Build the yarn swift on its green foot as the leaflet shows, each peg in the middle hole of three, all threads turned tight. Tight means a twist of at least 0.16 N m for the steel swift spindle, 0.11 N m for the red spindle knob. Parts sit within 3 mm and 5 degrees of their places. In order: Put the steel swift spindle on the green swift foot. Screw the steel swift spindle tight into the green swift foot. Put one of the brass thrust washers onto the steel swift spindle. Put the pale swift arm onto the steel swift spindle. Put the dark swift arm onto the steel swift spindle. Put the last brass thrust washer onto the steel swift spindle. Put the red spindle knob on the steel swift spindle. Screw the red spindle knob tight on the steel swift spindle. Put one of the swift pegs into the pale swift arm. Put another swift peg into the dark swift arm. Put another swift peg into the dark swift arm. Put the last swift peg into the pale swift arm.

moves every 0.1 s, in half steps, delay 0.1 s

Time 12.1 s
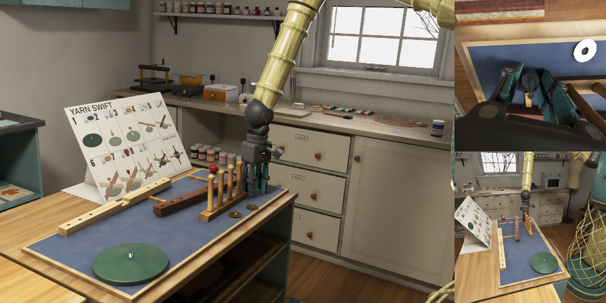C516 R523620568500600500422500437039e568455587

hold
hold
R498504502
hold
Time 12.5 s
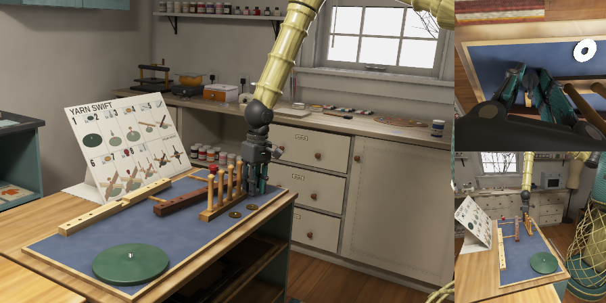C516 R523620568499600500422500437029e568455587

hold
R498486502
R498462502
R496428500e552432507
R496400500e573418512
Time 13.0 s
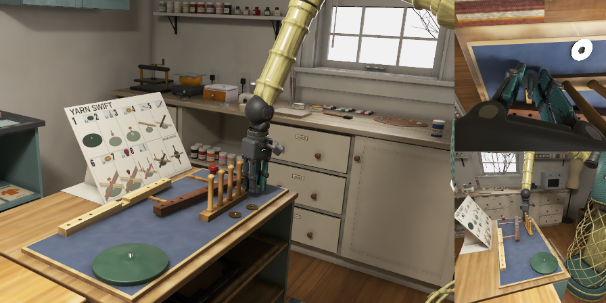C516 R523616568499600500422500437029e570452587

R494386498e582410509
R490384491500496498500e580414502
R474398464500488498500
R455418437500480498500
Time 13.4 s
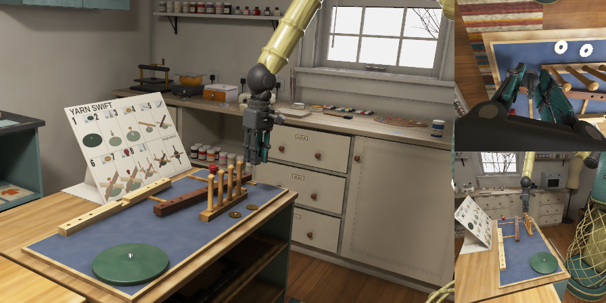C516 R523592567499600500423499436029e585437589

R439444416500474498500
R429468404500470498500
R429488400500466500500e452490457
R429502400498466500500
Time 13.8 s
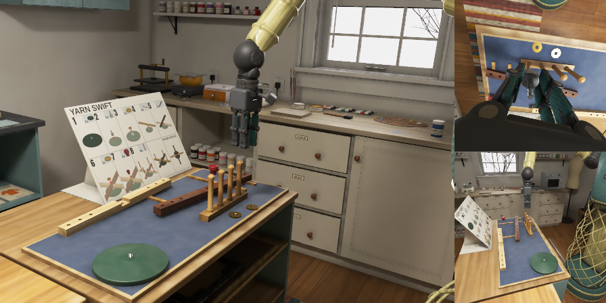C516 R511578550500600501436501423029e579430581

R429510400498466502500
R429516400498466502500
R430522398498468502500
R430526398500468500500e439520447
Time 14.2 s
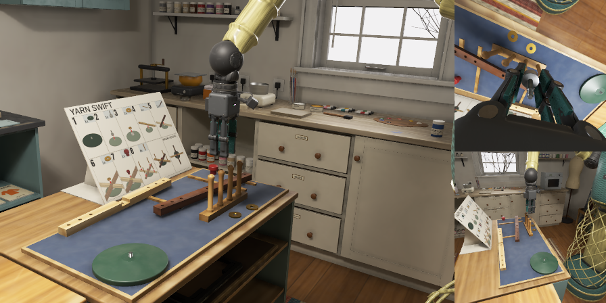C516 R496579528500600500458500409029e562435570

R429530402500468500500e439526445
R431534404498468502500
R433536404498468502500
R433538404498468502500
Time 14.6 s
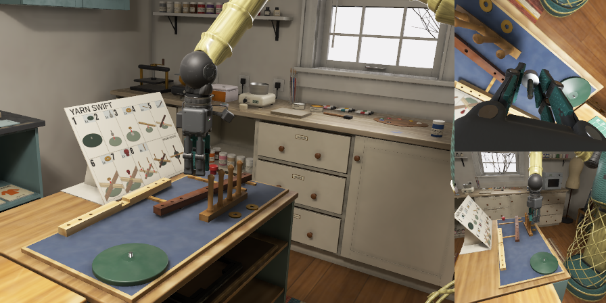C516 R480585505501600500482500402029e546444557

R433540406500468502500
R435544408500468502500e448546431
R439548410498468504500e450554431
R443550417498470504500e452556425
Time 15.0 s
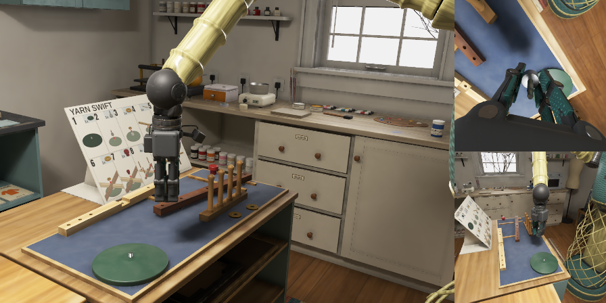C516 R465594482501600501507500400029e532457543

R452548427498472504500e454560421
R463546440498476504500e456566419
R472542458498484504500
R479538475498490502500
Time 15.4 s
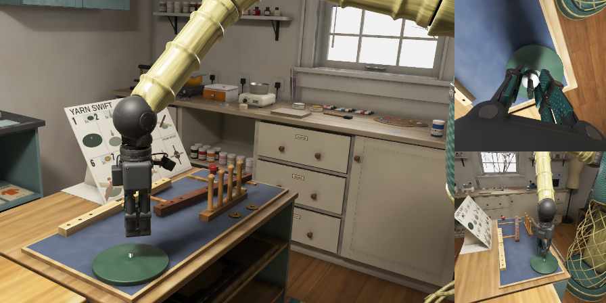C516 R453605463500600500528500404029e523471531

R487526487
R496512498500498500500
hold
hold
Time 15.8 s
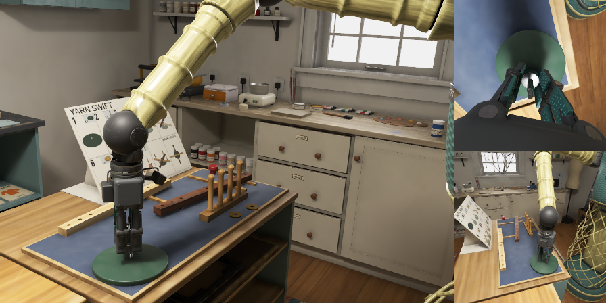C516 R450610459500600499532499405029e521476527

hold
hold
R498502502
hold
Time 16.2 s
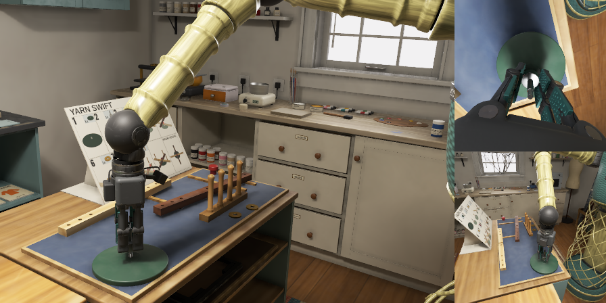C516 R450610460499600499532499405029e521476527

hold
hold
R502502504
R504500504
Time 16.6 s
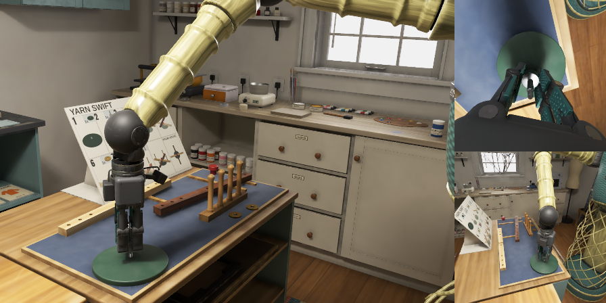C516 R450610460500600499532499405029e521476527

hold
hold
hold
hold
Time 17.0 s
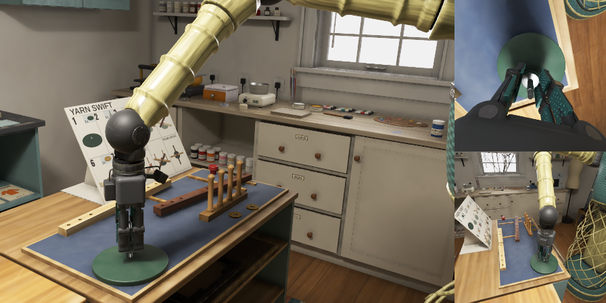C516 R451610460500600499532499405029e521476527

hold
R502506502
R504508500
R502510500
R500510502
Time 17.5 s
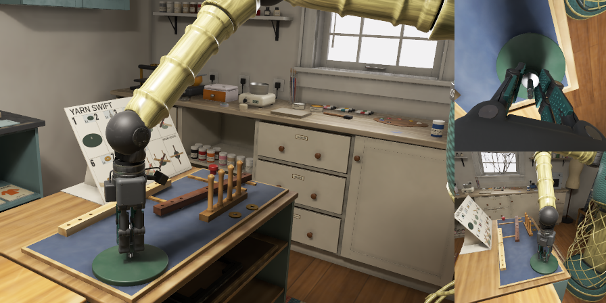C516 R451611460500600499532499405029e521476527

R502510502
R502510502
R500510504
R500510504
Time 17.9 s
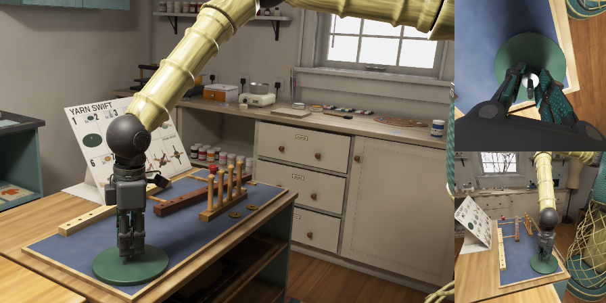C516 R451612460500600499532499405029e521477527

R502508504
R502506504
hold
hold
R500504504500544500500
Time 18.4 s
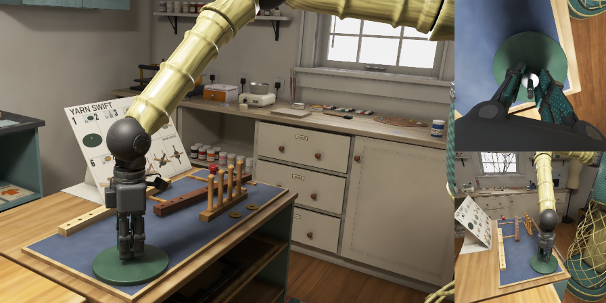C516 R451614460499600499532499405029e521478526

R500504504500588500500
R500504504500602500500e489482441
R500504504500604500500
R500504504500604500500
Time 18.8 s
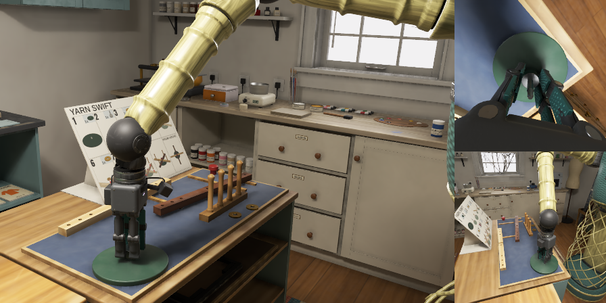C516 R451614460499600499481499402029e520475522

R500502504500602500500
R500502504500602500500
R500502504500602500500e492484431
R500502504500602500500
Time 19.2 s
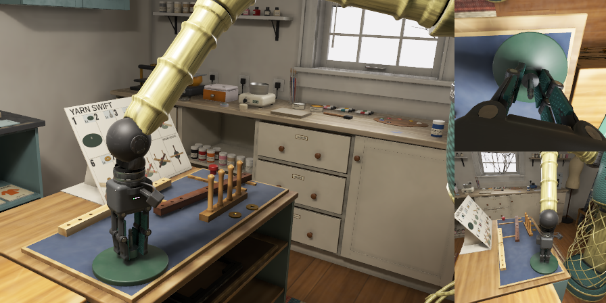C516 R451614460500600500417500445029e519468512

R500502504500602500500
R500502504500602500500
R500502504500602500500
R500502504500602500500
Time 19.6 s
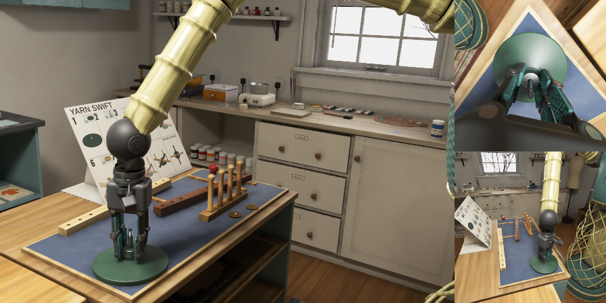C516 R451614460500600499401500510029e519464503

R500502504500602500500
R500502504500602500500
R498502504500602500500
R498502504500602498500
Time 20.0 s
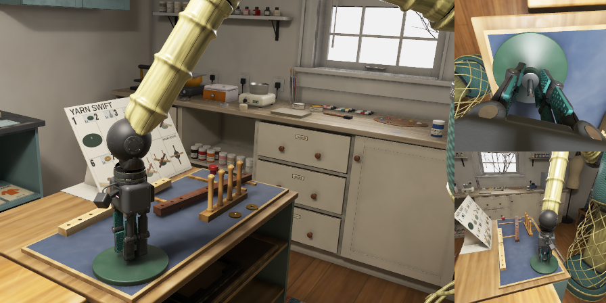C516 R451614460500600499445500584029e519460490

R498502504500602500500
R498502504500602500500
R498502504498602500500e506508428
R498502506498598500500e505508448
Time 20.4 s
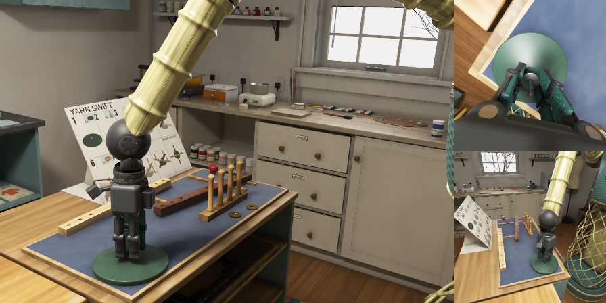C516 R451614460500600499521501598029e520458478

R498502506500592500500e502510464
R498502506500588500500e502508472
R498502506500588502500e502508472
R498502506500572502500
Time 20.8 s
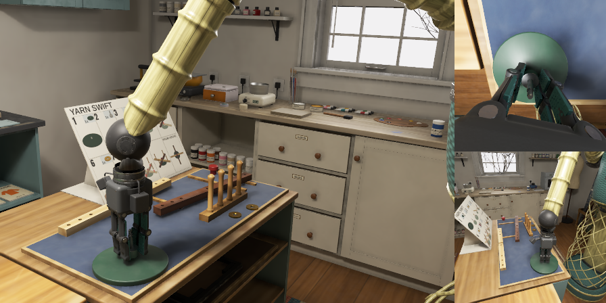C516 R451614460500600499580500560029e521458475

R498500506500536500500
hold
hold
R502500502500500500500
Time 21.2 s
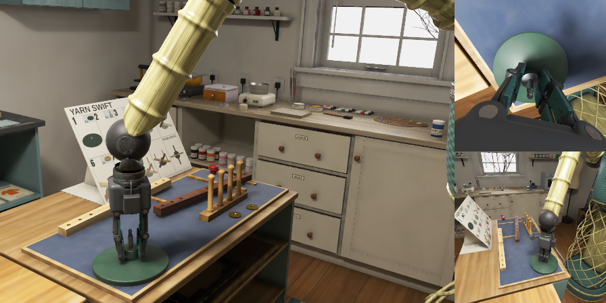C516 R451614460500600499595500530029e521458474

hold
hold
hold
R500502504500498500512
R500502506e499510486
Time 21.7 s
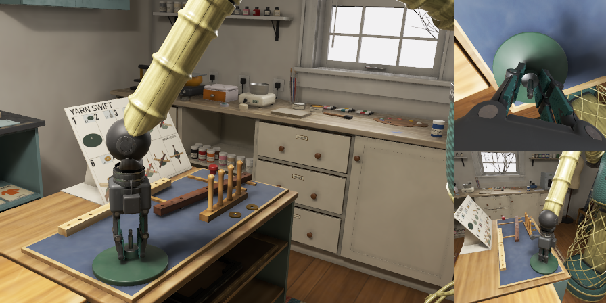C516 R451614460500600499596500529029e521458473

R500502506500496500500e498510492
R500502504498488500500e498510492
R500504502500452500500
R500502502500414500500
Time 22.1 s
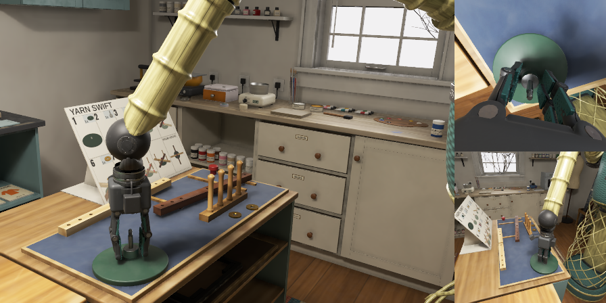C516 R451614460500600499594500534041e521458477

R502502502500396500500e494512532
R502502504500394500500
R500504504500394500500
R500502502500394500500
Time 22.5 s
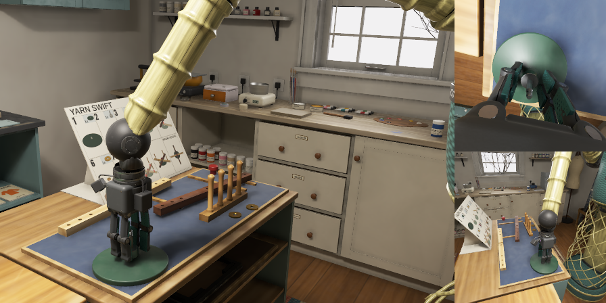C516 R451614460500600499547500588041e520459488

R500502500500394500500
R502504502500394500500e494528532
R502504504500394500500
R500502504500394500500
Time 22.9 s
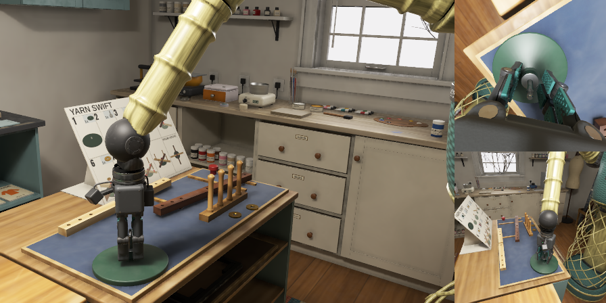C516 R451614460500600500467500594041e519463500

R500502502500394500500
R500502500500394500500e495536526
R500504502500394500500
R502504504500394500500
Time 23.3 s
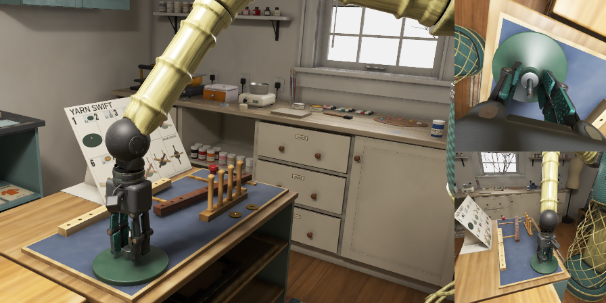C516 R451614460500600500408500540041e519469512

R502502502498394500500
R502502500498394500500e497534514
R500502502500394502500
R500504502500394502500e496538508
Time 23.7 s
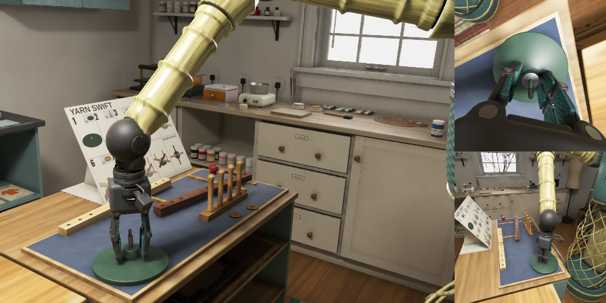C516 R451614460500600500408500460041e520475521

R500504502500396500500
R500504504500402500480
R500502502500438500500
hold
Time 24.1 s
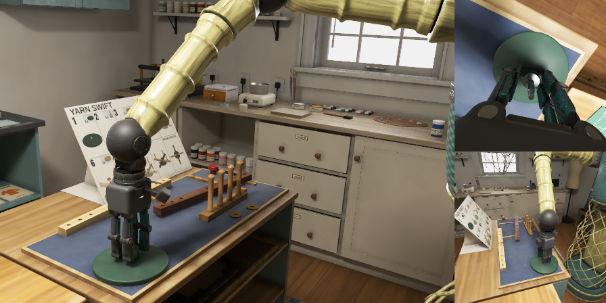C516 R451614460500600499464499407039e521481528

hold
R502502504500508500500
R502502504500542500500e490498465
R502502504500580500500
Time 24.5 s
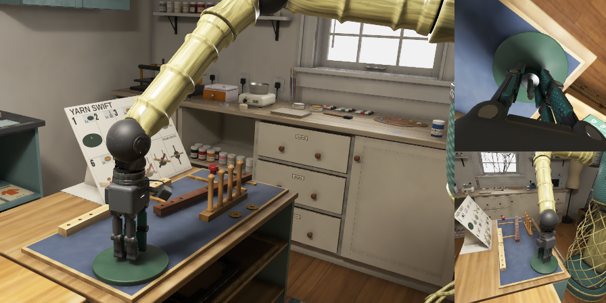C516 R451614460500600499471499404029e521481528

R502502502500600500500
R500502502500604500500e489478441
R500502502500604500500
R500502502500604500500
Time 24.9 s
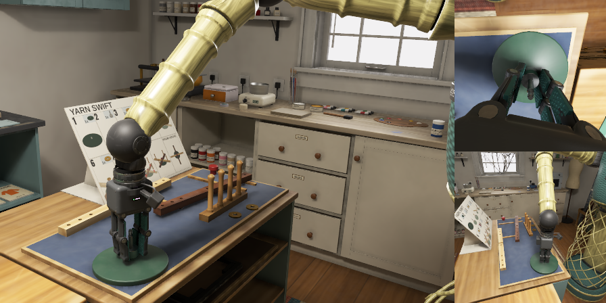C516 R451614460500600500417499445029e520476523

R500502504500602500500e490480433
R500502504500602500500
R500502504500602500500
R500502504500602500500e492482427
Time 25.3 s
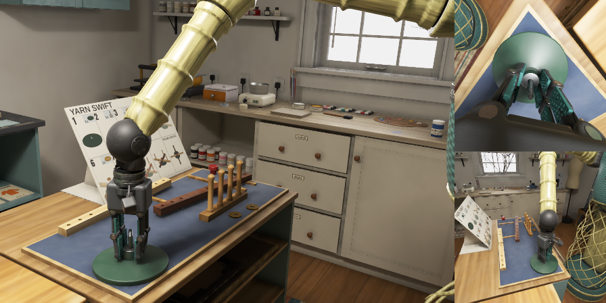C516 R451615460500600499402500521029e519470515

R500502504500602500500
R500500504500602500500
R498500504500602498500
R498500504500602498500
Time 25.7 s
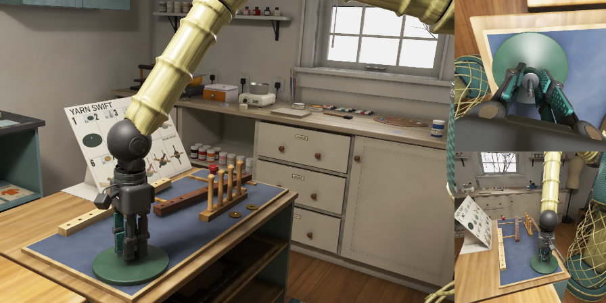C516 R451615460499600499438500578029e519465504

R498500504500602500500e500490428
R498500504500602500500
R498500504500602500500
R498500504500602502500
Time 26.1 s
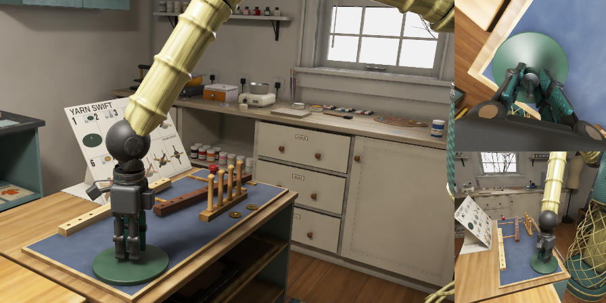C516 R451615460501600499521501598029e519461494

R498500504500602502500
R498500506500602500500
R498500506500602500500
R498500506500602502500e506506420
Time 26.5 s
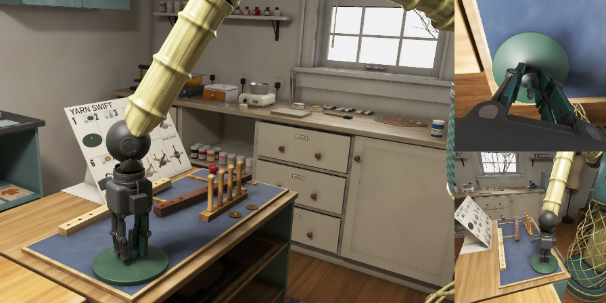C516 R451615460500600499579500562029e520459482

R498500506500596502500e505506440
R498500506500590500500e504506462
R498500506500566500500e502508472
R500500506500530500500
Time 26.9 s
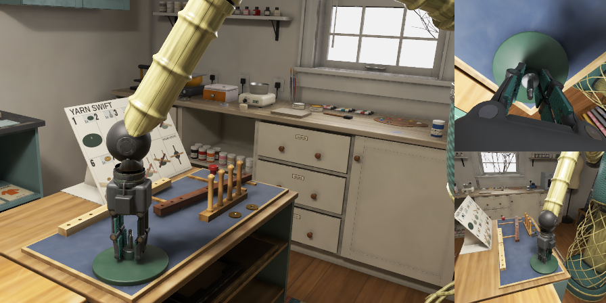C516 R451615460500600499600500491029e521459475

hold
R500500506500498500490
R502502502500500500500
hold
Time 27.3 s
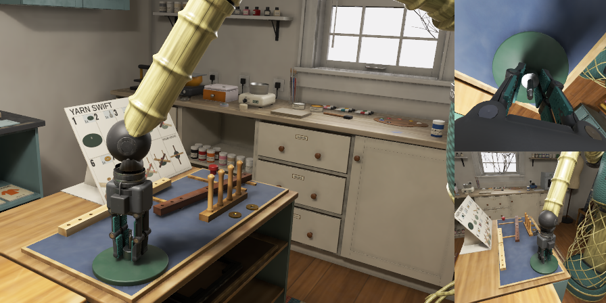C516 R451615460500600499595500469029e521458475

hold
hold
hold
R500500504500498500512
R500500506500496500500e499510482
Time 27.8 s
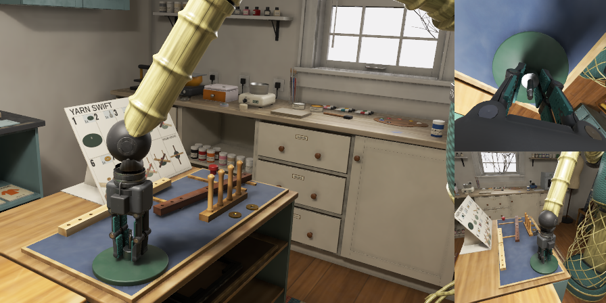C516 R451615460500600499595500469029e521458475

R500500506500496500500e499508488
R500502504500490500500e499510490
R500502502500454500500e496512502
R502504500500416500500
